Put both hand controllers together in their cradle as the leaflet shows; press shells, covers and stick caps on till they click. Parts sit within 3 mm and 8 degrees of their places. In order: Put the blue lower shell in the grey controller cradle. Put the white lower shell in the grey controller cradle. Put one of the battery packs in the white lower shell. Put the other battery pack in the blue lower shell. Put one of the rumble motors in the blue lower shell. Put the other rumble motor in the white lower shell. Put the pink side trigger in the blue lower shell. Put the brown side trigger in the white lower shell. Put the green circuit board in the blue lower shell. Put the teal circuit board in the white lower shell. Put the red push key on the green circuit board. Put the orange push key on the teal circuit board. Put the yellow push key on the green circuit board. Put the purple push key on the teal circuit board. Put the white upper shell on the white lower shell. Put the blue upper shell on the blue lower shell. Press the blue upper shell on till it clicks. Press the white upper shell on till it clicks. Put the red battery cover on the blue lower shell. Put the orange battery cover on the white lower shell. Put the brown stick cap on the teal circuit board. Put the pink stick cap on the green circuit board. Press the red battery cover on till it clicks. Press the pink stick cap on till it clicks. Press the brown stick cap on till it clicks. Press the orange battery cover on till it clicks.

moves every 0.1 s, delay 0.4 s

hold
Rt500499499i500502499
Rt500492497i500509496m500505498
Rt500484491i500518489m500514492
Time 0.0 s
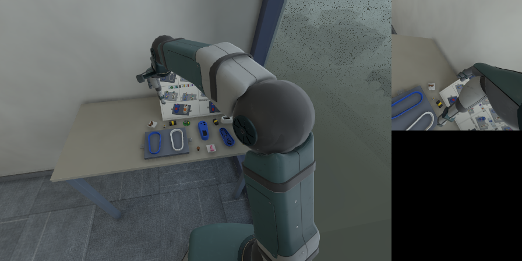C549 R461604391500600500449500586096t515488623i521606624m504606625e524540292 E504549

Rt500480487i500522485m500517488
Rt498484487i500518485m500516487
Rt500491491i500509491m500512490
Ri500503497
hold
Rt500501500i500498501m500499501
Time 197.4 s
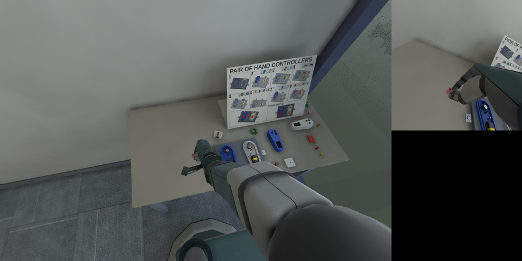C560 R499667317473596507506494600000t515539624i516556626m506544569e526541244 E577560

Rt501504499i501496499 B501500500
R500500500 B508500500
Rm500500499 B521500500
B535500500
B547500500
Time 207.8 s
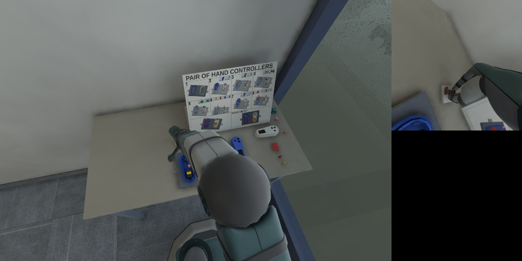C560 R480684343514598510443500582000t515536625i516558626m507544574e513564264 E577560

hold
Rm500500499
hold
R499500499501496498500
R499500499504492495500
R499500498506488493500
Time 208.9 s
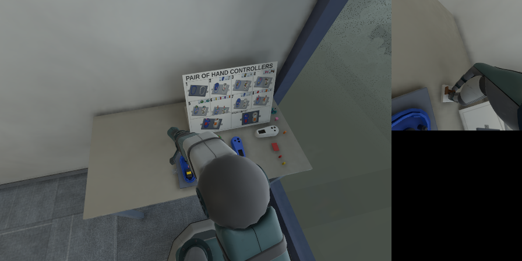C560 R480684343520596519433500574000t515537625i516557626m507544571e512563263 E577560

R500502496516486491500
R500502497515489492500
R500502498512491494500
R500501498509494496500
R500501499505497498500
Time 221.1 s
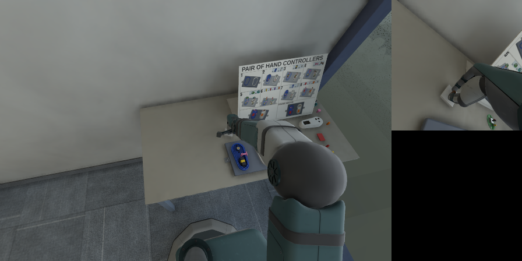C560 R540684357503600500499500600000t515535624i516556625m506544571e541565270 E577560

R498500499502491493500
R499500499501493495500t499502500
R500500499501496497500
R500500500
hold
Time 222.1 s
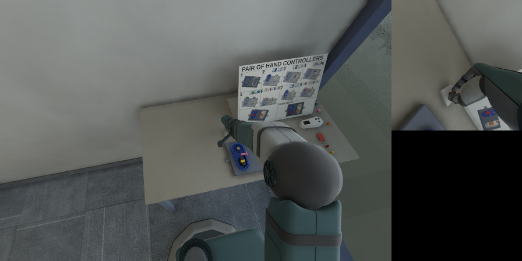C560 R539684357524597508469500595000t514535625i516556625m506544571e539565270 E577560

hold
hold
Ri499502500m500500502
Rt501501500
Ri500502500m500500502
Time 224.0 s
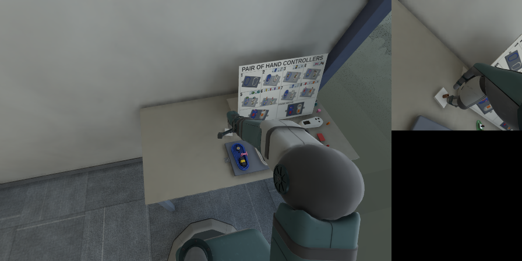C560 R541676357504600505499495600013t515527625i515566625m507544574e540560266 E577560

R501505499
R501503500500502501500
hold
hold
R489495497500498500500t500494500i500506500
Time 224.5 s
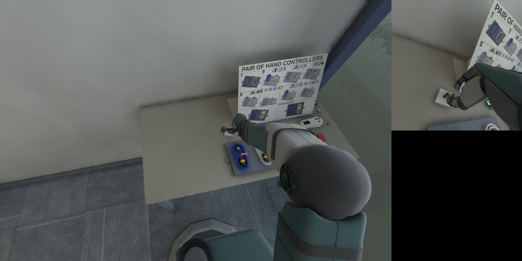C560 R543678356481598511533496594014t515526625i515567625m507544574e543561266 E577560

R476491494500496500500t500489500i500511500
R461488492500493500500
R451488491500492501500
R446496489500491501500
R447504489500491501500
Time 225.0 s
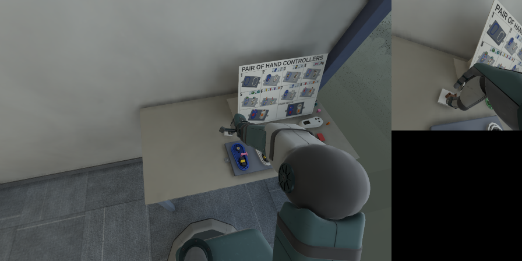C560 R540678356481598511531496595019t515523625i515571625m507544574e542560266 E577560

R456508491500492501500
R467507494500494501500
R482504496
hold
hold
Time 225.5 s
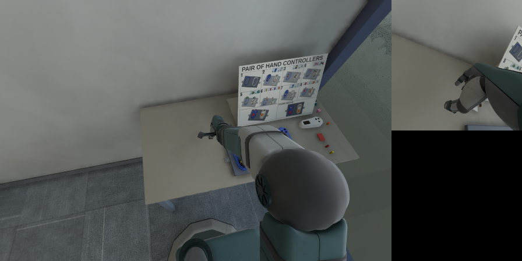C560 R515676350478597508517496599030t515516625i515578625m507544574e532557263 E577560

R499500500
B501500500
B509500500
B523500500
B539500501
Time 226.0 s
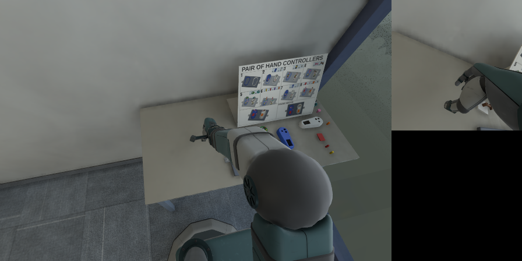C560 R508677349478597507513496599030t515516625i515578625m507544574e528558264 E577560

B550500501
B554500501
B552500501
B545500501
B533500501
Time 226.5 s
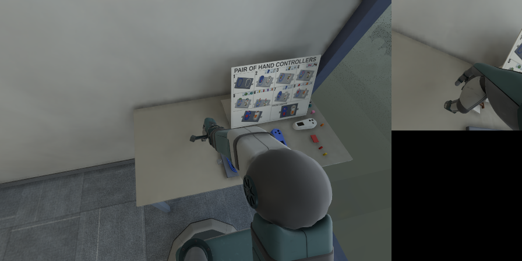C560 R509677349478597507513496599030t515516625i515578625m507544574e526558263 E577560

B516500500
hold
hold
hold
hold
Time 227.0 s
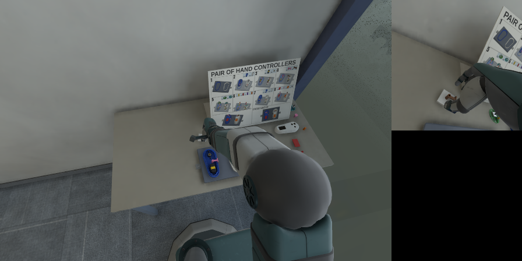C560 R508677349477597507513496599030t515516625i515578625m507544574e526558263 E577560

hold
hold
R503503500
R505505501500500499500
R503504501
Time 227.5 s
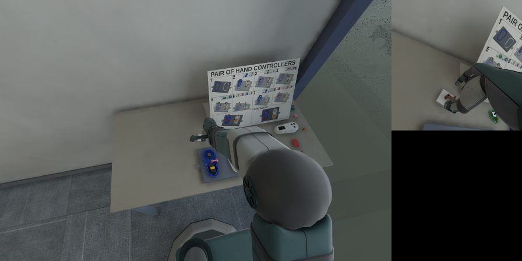C560 R508677349478597507513496599030t515516625i515578625m507544574e528558264 E577560

hold
hold
hold
R500506500500499499500t500514500i500488500
R500512500500498499500
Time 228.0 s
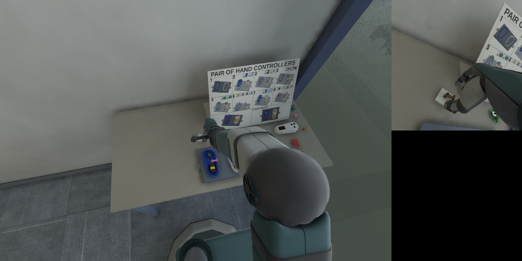C560 R509679349478597507513496599030t515516625i515578625m507544574e528559264 E577560

R500512500500499499500t500513500i500488500
R500508499t500502499i500497499
R500504499t501503499i501496499m500500498
R500502500t500499500i500499500m499500500
Rt500503500i500497500m500500499
Rm500500498
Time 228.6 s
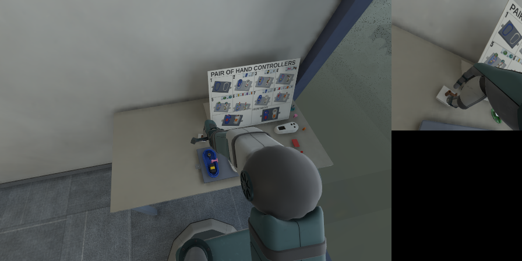C560 R509683349479598506511496599012t515529625i515566625m507544574e528561266 E577560

Rt500504500i500497500m500500501
Rt500504500i500497500
R500500500
Rt500504500i500497500
Ri500497500
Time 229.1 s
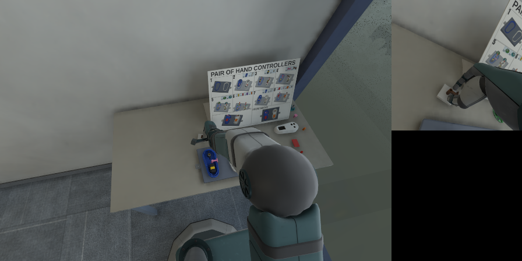C560 R509684349479598506511496599007t515532624i516562625m506544572e528562267 E577560

Ri500497500
Ri500499500
Rt500503499i500497499m500500498
Rt500504499m500500497
Rm500500497
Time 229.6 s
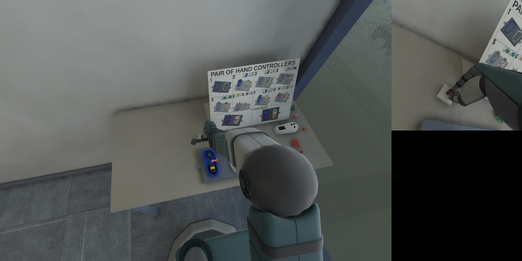C560 R509684349479598506511496599000t515537624i516558625m506544574e528562267 E577560

Rm500500497
Rm500500497
hold
R500498500
R500490500500499499500
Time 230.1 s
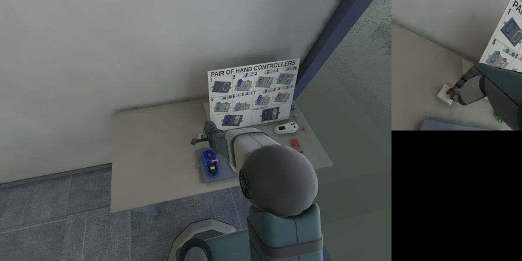C560 R509684349479598506511496599000t515538624i516557625m506544571e528562267 E577560

R500482500499497497500
R498484500496489491500
R497490501492480484500
R496494502490475481500
R496494502489472481500
R496494501489471482500
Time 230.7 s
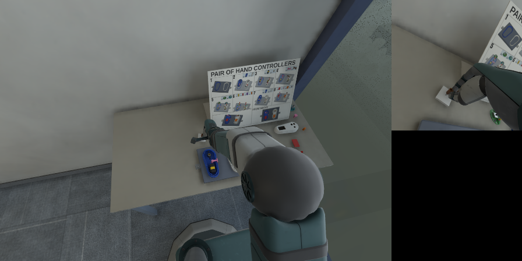C560 R509680349481598505509496600000t515538624i516557625m506544569e528560265 E577560

R497495501489470484500
R497495500489470485500
R497495499489469486500
R497495498489468488500
R497495498489468489500
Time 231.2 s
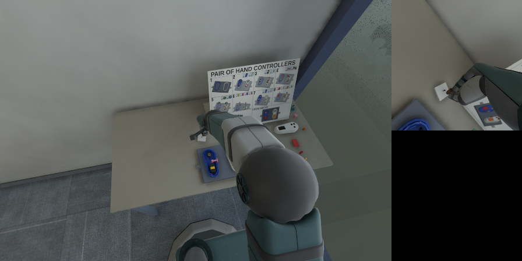C560 R509676349516598487465517592000t515538624i516557625m506544569e526561266 E577560

R497496497488468491500
R498497496488468492500
R498498494488467493500
R498499493487467495500
R498500493487467496500
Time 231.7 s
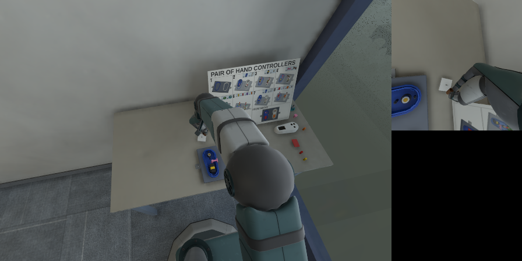C560 R509673349547587488429546553000t515538624i516557625m506544569e523567269 E577560

R499501493486467498500
R499502493486467499500
R499502494486468501500
R499502494486469502500
R500502494486472503500
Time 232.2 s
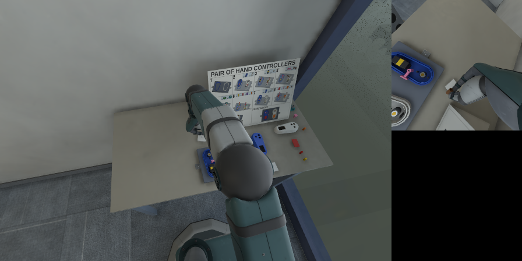C560 R508672347561580503421561492000t515538624i516557625m506544569e519575273 E577560

R500502495488477503500
R500501497491484503500
R500500498495492502500
hold
R499500500500500500500
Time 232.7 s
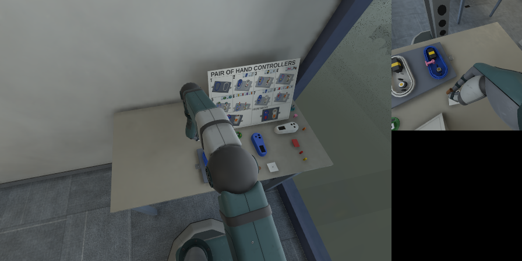C560 R508673343552584516444547432000t515538624i516557625m506544569e516586277 E577560

hold
B501500500
B509500500
B524500500
B539500500
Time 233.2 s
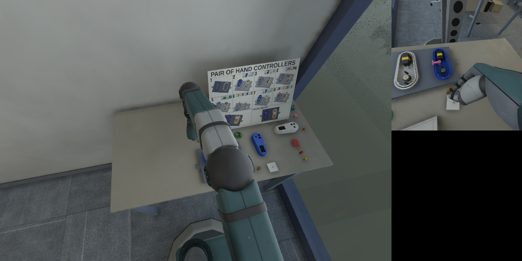C560 R507673343548586516452542423000t515538624i516557625m506544569e516588278 E577560

B548500500
B548500500
B541500500
B527500499
B511500500
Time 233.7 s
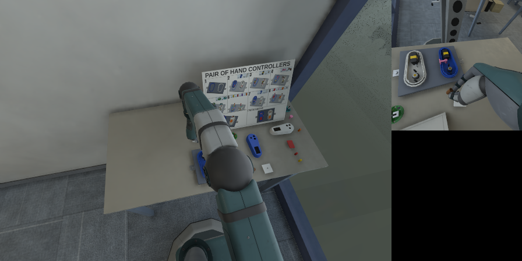C560 R507673343548586516452542423000t515538624i516557625m506544569e516588278 E577560

R498499499
hold
hold
hold
hold
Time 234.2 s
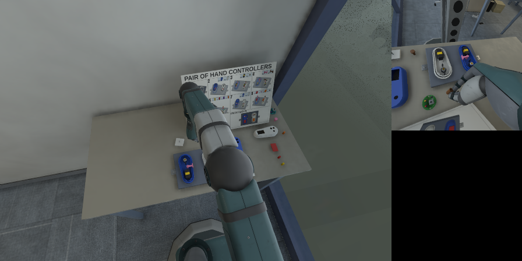C560 R507674343548586516451542423000t515538624i516557625m506544569e515588278 E577560

R500499499500499500500
R502498493497495501500
R503496485494489503500
R505493476490482505500
R507490469487478507500
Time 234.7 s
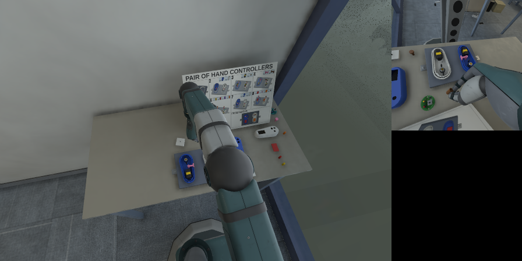C560 R507673343548586516451542423000t515538624i516557625m506544569e516588278 E577560

R509492465485475509500
R509496463483474511500
R509500464483476511500
R508504468484479511500
R506509479488485509500
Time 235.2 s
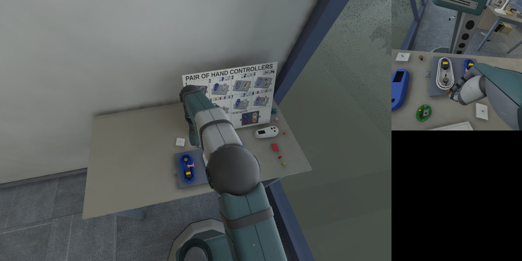C560 R509671333538591515470527409000t515538624i516557625m506544569e517580275 E577560

R503513490492490507500
R501509497
R501503499498499501500
hold
R500500500500500500500
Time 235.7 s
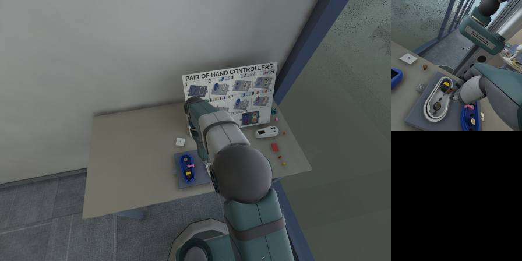C560 R512672316515599500507499400000t515538624i516557625m506544569e518573272 E577560

hold
R500503501499499501500
R500506501498498501500
R500506500
R500504500
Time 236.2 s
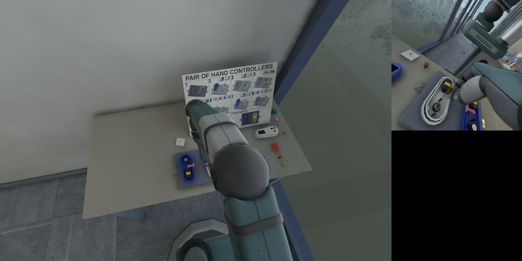C560 R513674315512599496512495401000t515538624i516557625m506544569e518575273 E577560

R500503500
R500503500
hold
hold
hold
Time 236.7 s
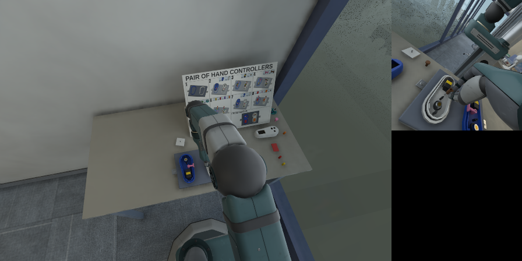C560 R512677315511599494514493401000t515538624i516557625m506544569e518578274 E577560

R501503500
R501505500
R500506500
R500505499
R500503499
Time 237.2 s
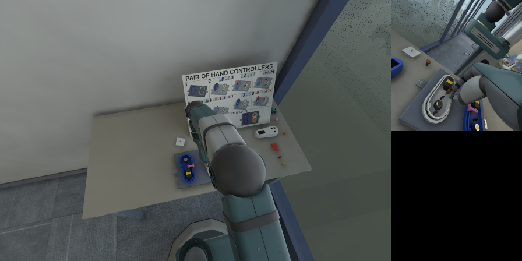C560 R512678315511599494514493401000t515538624i516557625m506544569e518578274 E577560

hold
R500500500
hold
Rt500502500i500499500
Rt500501500
